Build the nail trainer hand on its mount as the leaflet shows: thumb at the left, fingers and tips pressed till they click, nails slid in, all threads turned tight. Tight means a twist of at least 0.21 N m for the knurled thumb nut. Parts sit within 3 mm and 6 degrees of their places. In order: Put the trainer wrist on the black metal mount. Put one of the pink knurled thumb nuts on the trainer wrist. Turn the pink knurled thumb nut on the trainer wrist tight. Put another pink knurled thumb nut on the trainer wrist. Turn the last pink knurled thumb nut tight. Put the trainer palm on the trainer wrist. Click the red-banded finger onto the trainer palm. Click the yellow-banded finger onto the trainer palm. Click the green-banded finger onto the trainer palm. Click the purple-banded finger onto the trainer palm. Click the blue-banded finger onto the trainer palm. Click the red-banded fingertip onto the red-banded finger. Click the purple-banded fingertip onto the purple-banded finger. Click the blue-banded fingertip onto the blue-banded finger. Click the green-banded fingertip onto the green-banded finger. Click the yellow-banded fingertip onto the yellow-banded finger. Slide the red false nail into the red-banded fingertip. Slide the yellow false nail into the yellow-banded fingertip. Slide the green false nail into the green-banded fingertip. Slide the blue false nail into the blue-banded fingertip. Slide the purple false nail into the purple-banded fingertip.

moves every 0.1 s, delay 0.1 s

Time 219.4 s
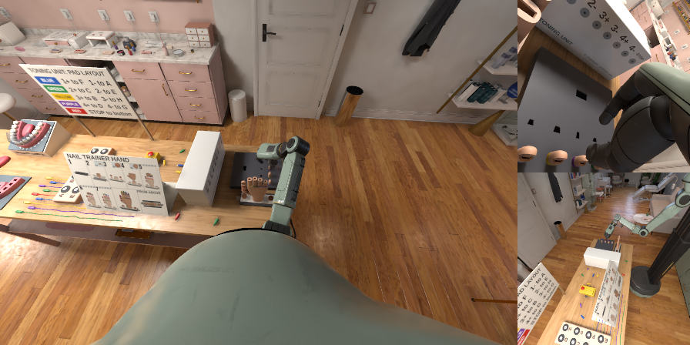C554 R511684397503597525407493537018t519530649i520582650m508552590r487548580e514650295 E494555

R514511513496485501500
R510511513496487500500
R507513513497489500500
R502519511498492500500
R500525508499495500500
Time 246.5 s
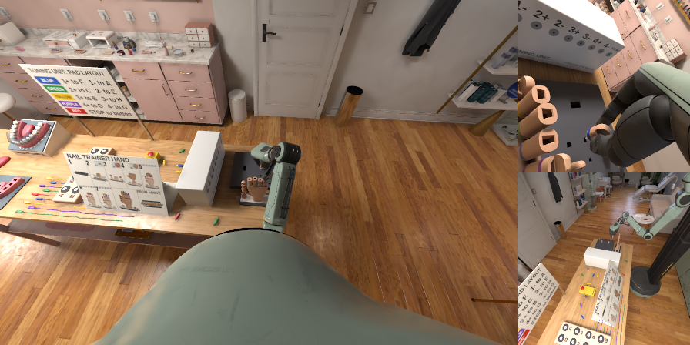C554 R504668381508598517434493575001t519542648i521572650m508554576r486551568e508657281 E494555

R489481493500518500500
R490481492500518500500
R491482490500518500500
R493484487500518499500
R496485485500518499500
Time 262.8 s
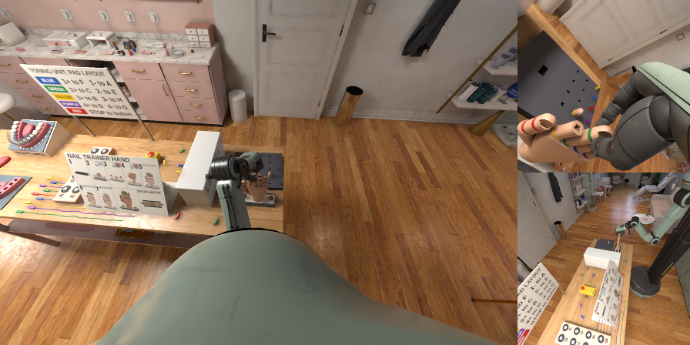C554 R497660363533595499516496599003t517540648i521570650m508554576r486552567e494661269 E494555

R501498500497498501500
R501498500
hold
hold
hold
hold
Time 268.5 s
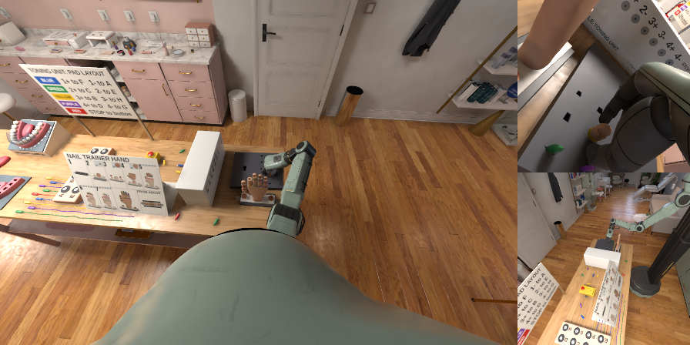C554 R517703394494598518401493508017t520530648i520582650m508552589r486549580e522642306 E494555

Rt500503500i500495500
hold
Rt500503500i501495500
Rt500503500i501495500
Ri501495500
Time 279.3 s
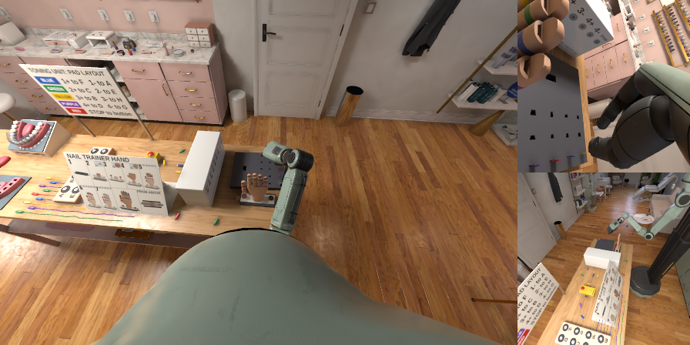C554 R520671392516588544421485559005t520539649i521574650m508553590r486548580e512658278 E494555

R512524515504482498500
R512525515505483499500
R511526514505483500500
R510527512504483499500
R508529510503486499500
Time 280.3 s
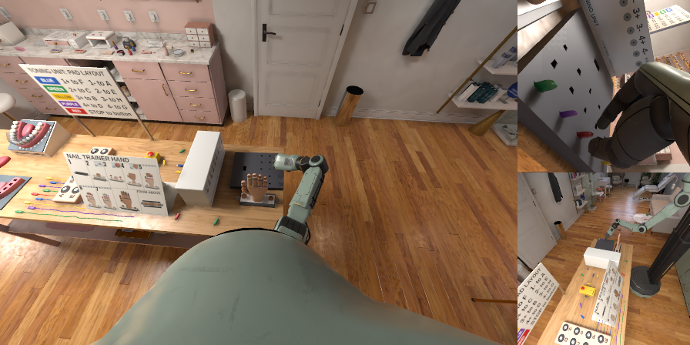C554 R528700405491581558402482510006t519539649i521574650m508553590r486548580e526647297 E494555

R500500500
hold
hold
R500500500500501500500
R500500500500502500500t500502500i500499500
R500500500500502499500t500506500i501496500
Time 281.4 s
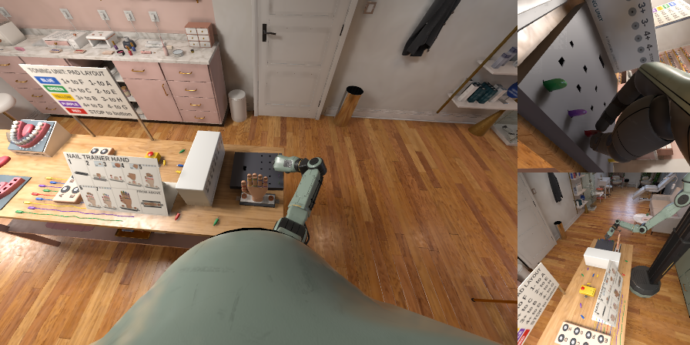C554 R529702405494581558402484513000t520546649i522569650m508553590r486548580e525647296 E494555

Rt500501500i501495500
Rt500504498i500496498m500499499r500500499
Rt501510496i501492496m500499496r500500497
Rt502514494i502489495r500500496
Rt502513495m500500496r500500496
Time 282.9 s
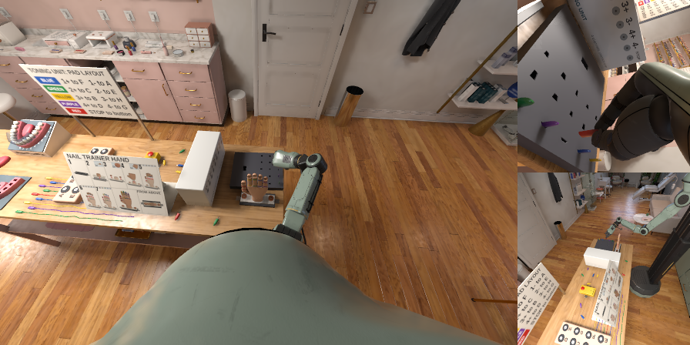C554 R527690403500581558404484523000t520549648i522565650m508553577r486551569e521652290 E494555

R483473490500518500500
R481475489501518500500
R479477489501518500500
R477478489500518500500
R476479489500518500500
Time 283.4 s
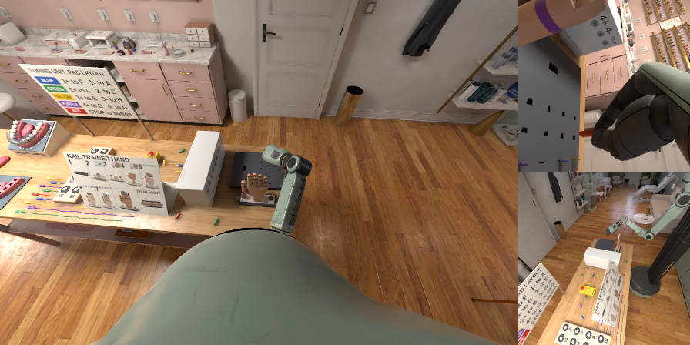C554 R518676397520581555417484554000t520549648i522565650m508554576r486552568e510659275 E494555

R476480488501518500500
R475482487501517500500
R474483487500517500500
R474485487500518500500
R475486487500518500500
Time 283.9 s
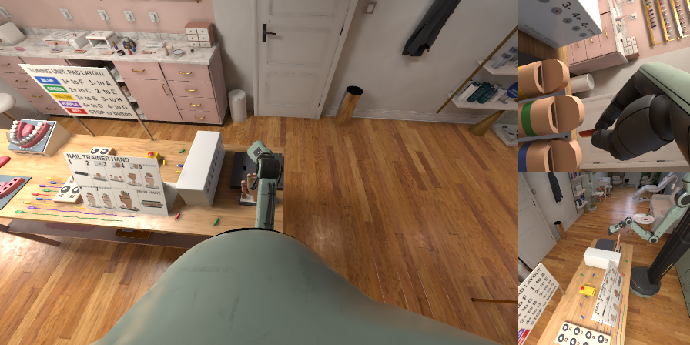C554 R505665390537581545440483578000t520549648i522565650m508554576r486552568e501661267 E494555

R475488485500518500500
R475488484500518500500
R476489483500518500500
R477491481500518500500
R479493479500518499500
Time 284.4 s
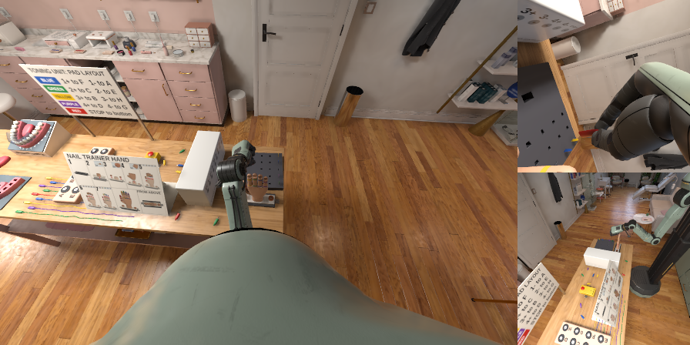C554 R492658381550581531471483594000t520549648i522565650m508554576r486552568e495661266 E494555

R481495478499518499500
R485500476499518500500
R489505475499518500500
R494511477498515500500
R498517482498512500500
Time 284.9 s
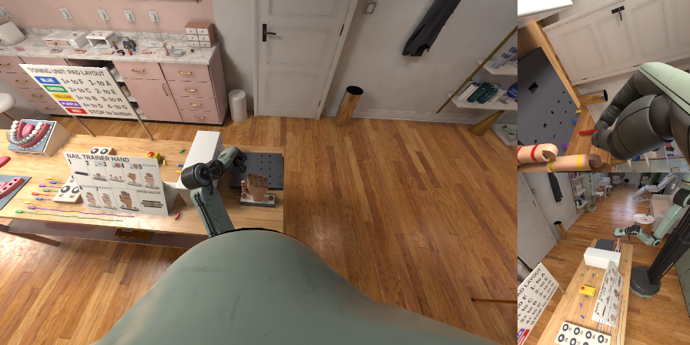C554 R483656367557581513504482598000t520549648i522565650m508554576r486552568e489661267 E494555

R501521490499507500500
R501522496
R500515499499501500500
R500505500
hold
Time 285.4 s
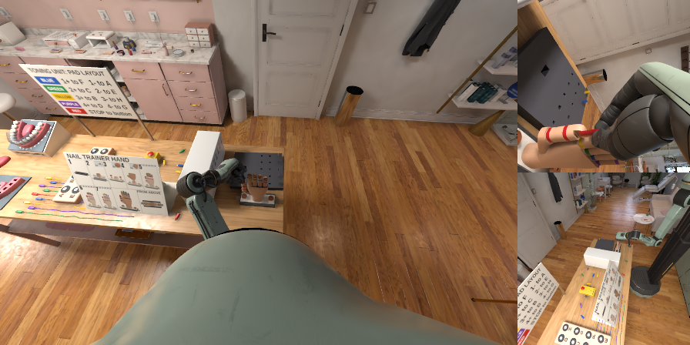C554 R483666361558581505516483597000t520549648i522565650m508554576r486552568e490661263 E494555

hold
R501501498505496500500
R501503496510494500500
R500503496510496499500
R500503499507498499500
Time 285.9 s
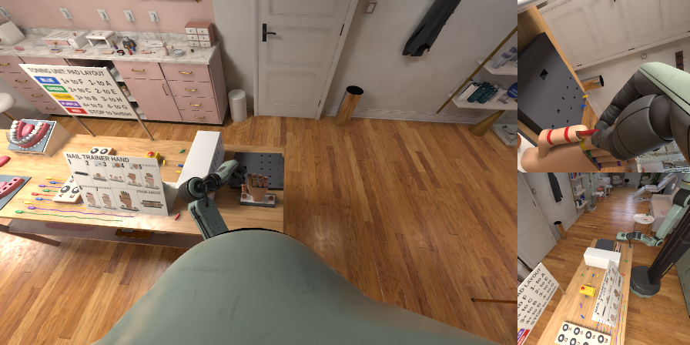C554 R483667360558581513511476596000t520549648i522565650m508554576r486552568e493662258 E494555

R500504501501499500500
R500504502496500501500
R500504502493500501500
R500504502492500500500
R500501501495500500500
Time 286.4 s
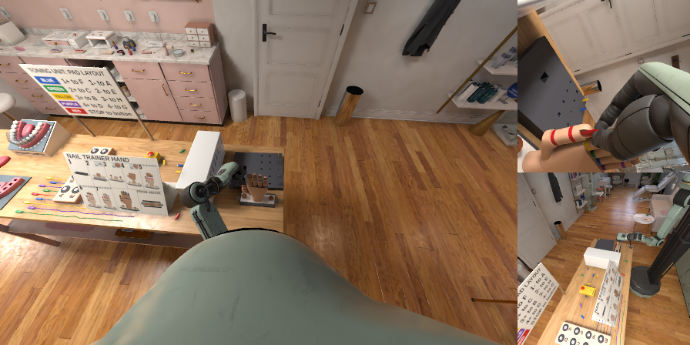C554 R483669361557581514510476597000t520549648i522565650m508554576r486552568e494663257 E494555

R500500500t503511496
hold
hold
Rt501506498i501494498
Rt499500500i499500500
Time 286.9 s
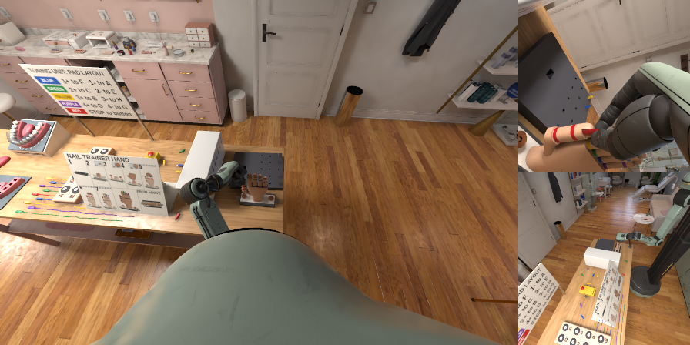C554 R483669361557581511510480598000t520549648i522565650m508554576r486552568e493662259 E494555

Ri500501500
Rt500499500
Ri500501500
Rt501499500
Rt501496500i500504500
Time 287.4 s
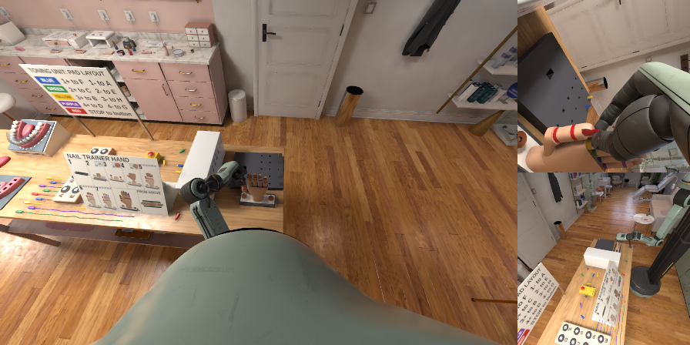C554 R483669361557581511510480598000t519547648i522567650m508554576r486552568e493662259 E494555

Ri499504500
Rt500496500m500500502r500499503
Rt500497500m500498508r500499506
R500500502t500497500i500501500m500499505r500499506
R500500506m500497506r500499506
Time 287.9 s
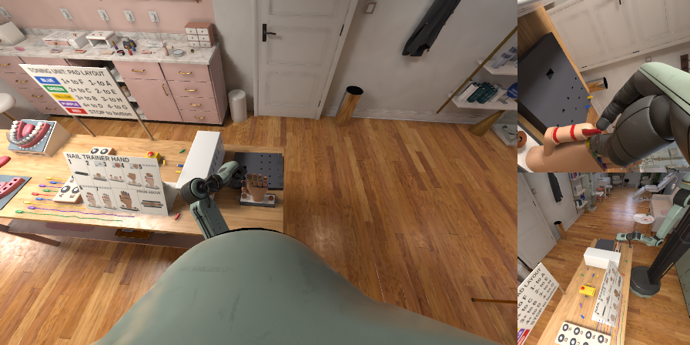C554 R483669361557581511510480598001t520542648i521571650m508553579r486551571e493662259 E494555

R500495507m500498505r500499505
R500486505t500499500r500499505
R498481508500497500500t500498500i500502500m500500503r500499503
R496481517500493499500m500501502
R500484525500489499500
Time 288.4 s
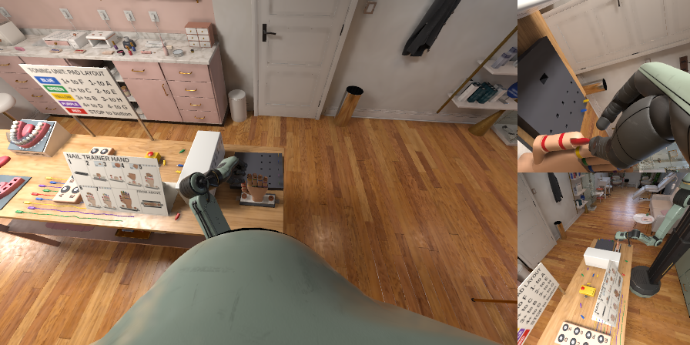C554 R483664365557581512508480598002t520540648i521572650m508551587r487549579e490662263 E494555

R509488531500484499500m499501501
R518493532500482499500m499501501
R525496529500482499500
R530499525501481499500m500501501
R533501523502481499500
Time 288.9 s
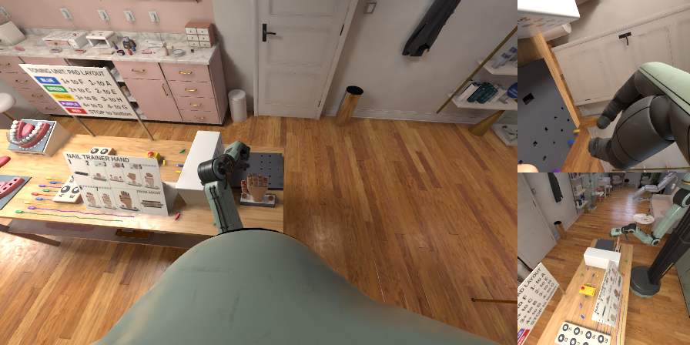C554 R489658381554580526480482596005t520539648i521574650m508552589r487548580e492661269 E494555

R535504521502481499500
R536506519501482499500
R536508518501482499500
R535510519501481499500
R535512519501482499500
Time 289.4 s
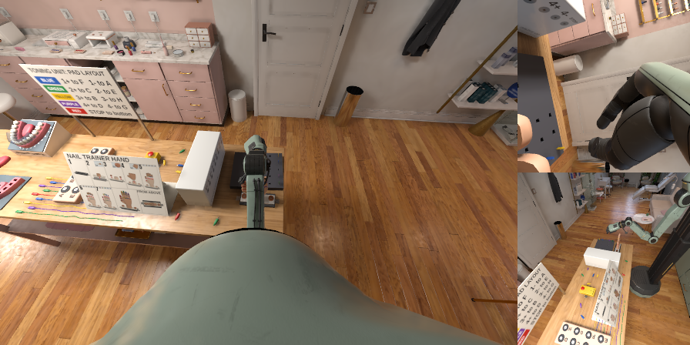C554 R507660394543578545447482583005t520539648i521574650m508553590r487548580e501661270 E494555

R534513520501482499500
R532516521501482499500
R530518522502482499500
R526520523502482499500
R521521523501483499500
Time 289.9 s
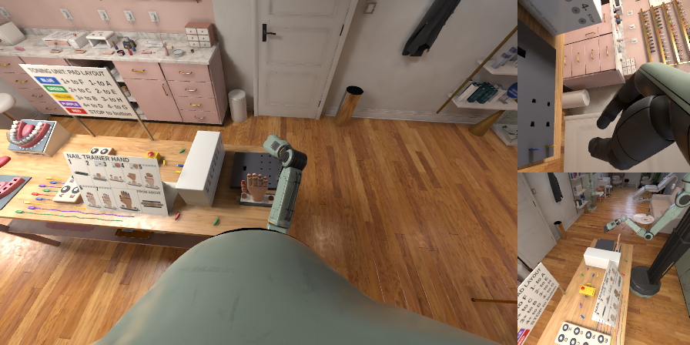C554 R524668406526577559421482559005t520539648i521574650m508553590r487548580e511657281 E494555

R516521522501484499500
R510521521501485500500
R507521520501487500500
R504520518501488499500
R501519515501489499500
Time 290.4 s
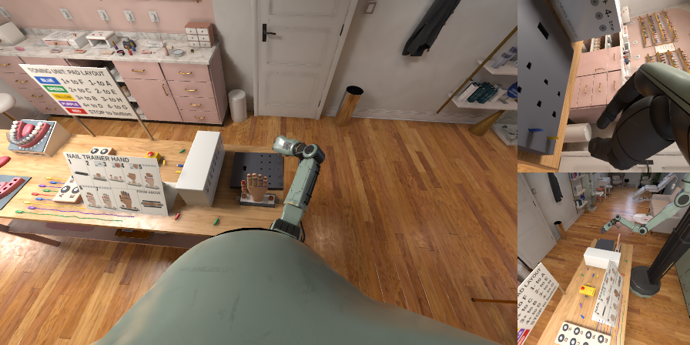C554 R531680419508575566407481533005t520539648i521574650m508553590r487548580e522648296 E494555

R499518513501490499500
R498518512500490500500
R498517510500492500500
R498516508500495500500
R497517506500495500500
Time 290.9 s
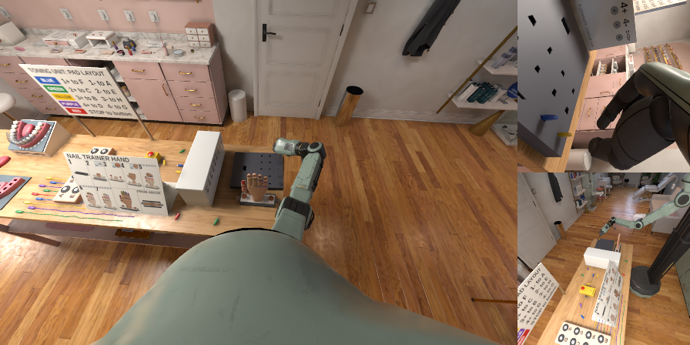C554 R530690426496574567403482514005t520539648i521574650m508553590r487548580e529636310 E494555

R497516505500496499500
R498517503500498499500
R500517501500499500500
R501514499
R501508499
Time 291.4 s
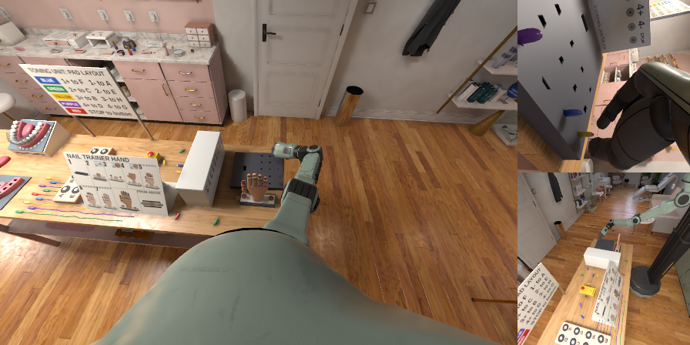C554 R529700429492573568402482508005t520539648i521574650m508553590r487548580e533624320 E494555

hold
hold
hold
Rt500503500i500497500
Rt500504500i500496500
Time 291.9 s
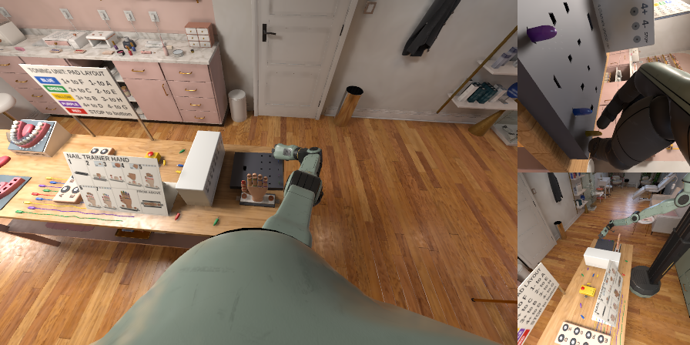C554 R529702428492574567402482508005t520539648i521574650m508553590r487548580e534620323 E494555

Ri500496500
Rt499503500i500496500
Rt499503500i500496500
Rt500503500i501495500
Rt500504500i500495500
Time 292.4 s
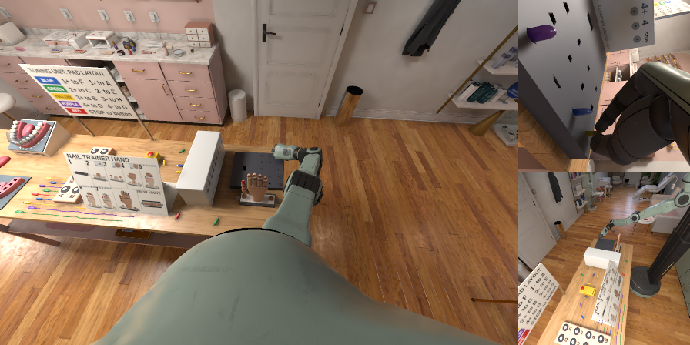C554 R529702428492574567402482508000t519544648i522567650m508553590r487548580e534620323 E494555

Ri500495500
Ri500498500
Rt501503499i501495498m500500499
Rt502508497i502491496m500500496r500500497
Rt502513495i502489495r500500496
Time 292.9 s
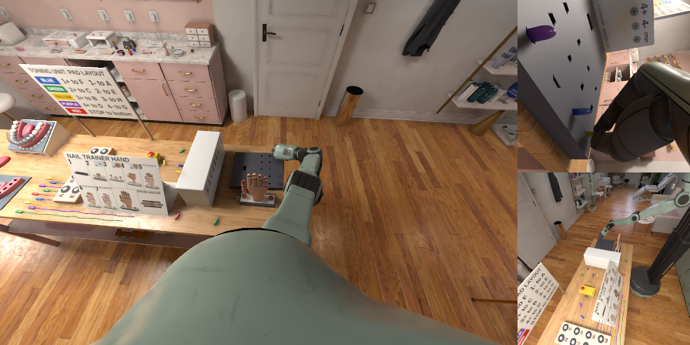C554 R529702428492574567402482508000t519545649i522562650m508553589r487548579e534620323 E494555

Ri502491496m500500496
Ri501492496m500500496r500500497
Rt501512496i501492496m500500496r500500497
Ri501492496m500500496r500500497
Rt502513496m500500496r500501497
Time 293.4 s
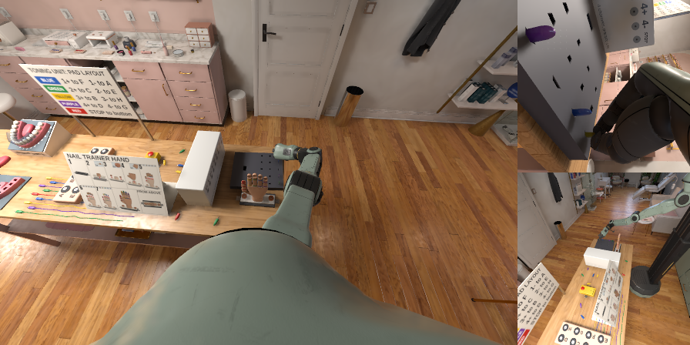C554 R529702428492574567402482508000t519545648i523561650m508553582r487549574e534620323 E494555

R500496500
R501490499m500500497r500501497
R501486499500501500500
R500485498m500501497r500501497
R500487496500502500500
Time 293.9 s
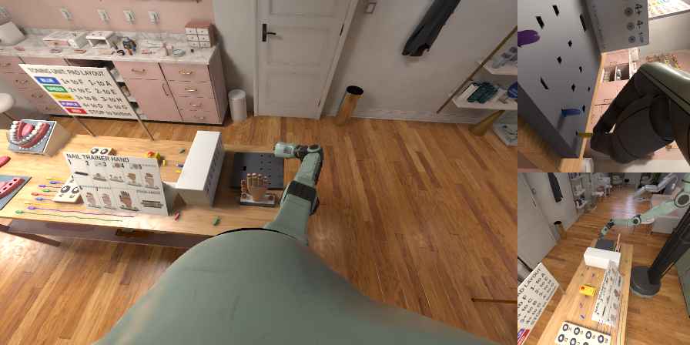C554 R529698428493574567402482509000t519545649i523560650m508553577r487550569e532627318 E494555

R500488493500504500500
R500488491501505500500
R500488490501505500500
R501488490500506500500
R500488489500506500500
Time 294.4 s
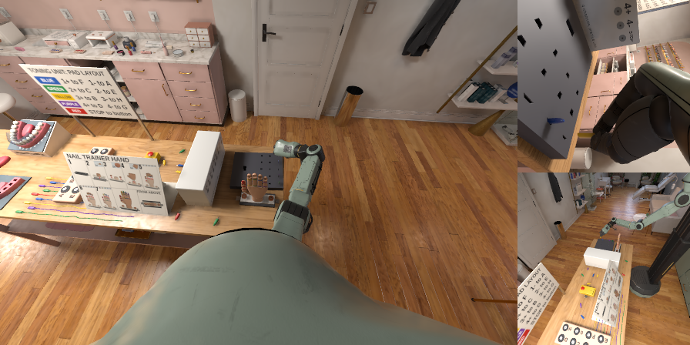C554 R530691424499574568403482517000t519545649i523560650m508554576r486551568e527639307 E494555

R498487486500508500500
R496486483500510500500
R495485481501510500500i501494497r500501499
R493483479501511500500
R491483478500513500500
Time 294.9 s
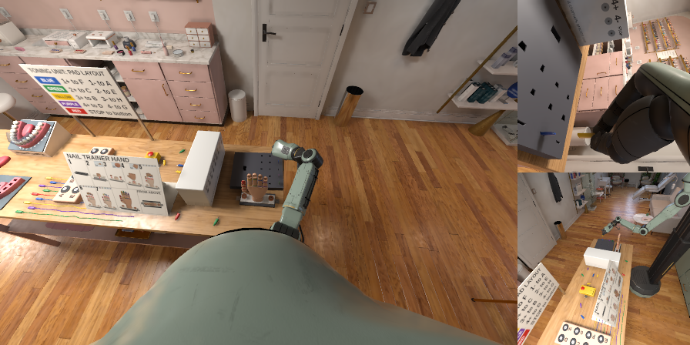C554 R529683415510574567407483533000t519545649i523560650m508554575r486551567e520650293 E494555

R489482476500515500500
R485480474500517500500
R482478473500518500500
R480478473501518500500
R479479474500518500500
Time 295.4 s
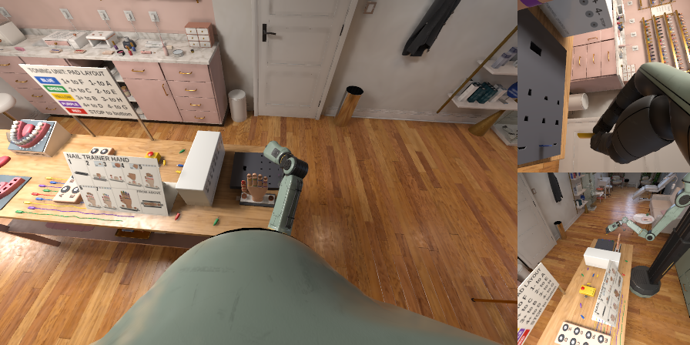C554 R522671400530574560422482560000t519545649i523560650m508554575r486552567e509659274 E494555

R479479476500518500500
R478479477500519499500
R478480477500519499500
R478481478500518500500
R478482479500518500500
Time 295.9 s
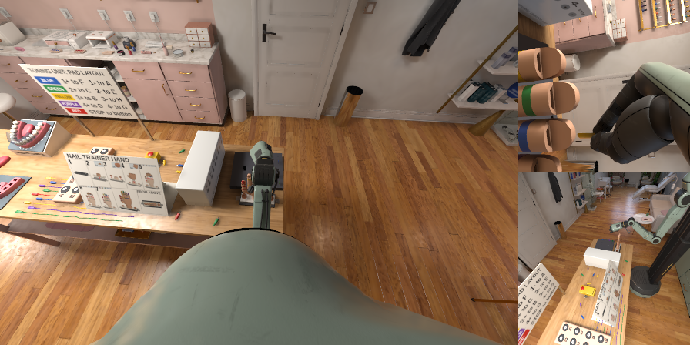C554 R511660386549573547448482584000t519545649i523560650m508554575r486552567e501662261 E494555

R478482480499519500500t503514495i501494497
R478483480499519500500
R477483480499519500500
R477484480499519499500
R478485480499519499500
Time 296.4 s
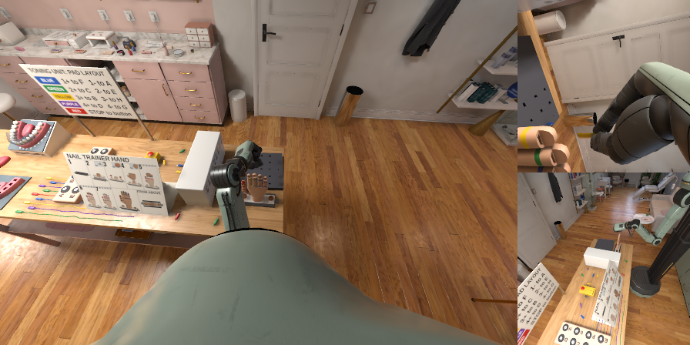C554 R500649373562574527481481596000t519545648i523560650m508554575r486552567e496662263 E494555

R479488480499518500500
R481492481498517500500
R485500483498513500500
R489508487498508500500
R494517493498504500500
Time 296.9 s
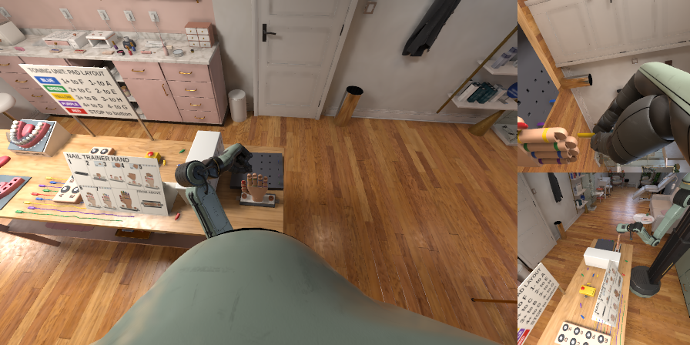C554 R491646362567574508509481598000t519545648i523560650m508554575r486552567e487660269 E494555

R498520498499502500500
R500513500
hold
hold
hold
R500501502502499500500
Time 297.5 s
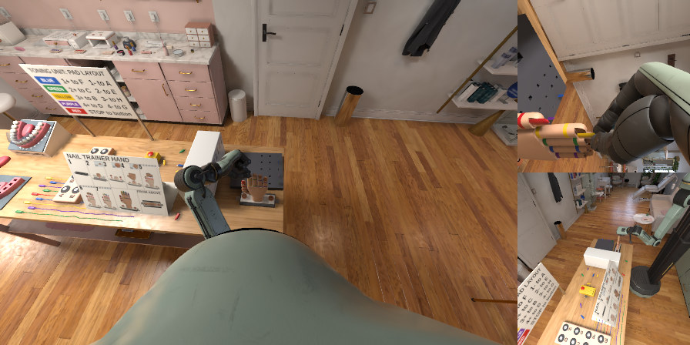C554 R490652360568574505512482598000t519545648i523560650m508554575r486552567e488661267 E494555

R500501504505499500500
R500502503506499499500
R500503501506499499500
R500504501501500500500t504515495i501495497
R501504501496500500500
